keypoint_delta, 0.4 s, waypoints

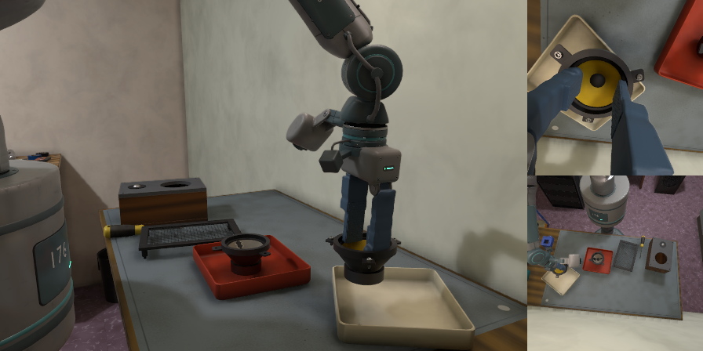R 140 220 620, -4 100 9, -39 -10 92, 43. Base. Camera 1140, 0 19 98, 100 2 0

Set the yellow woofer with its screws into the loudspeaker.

R423485624511500502477498492 B500500500
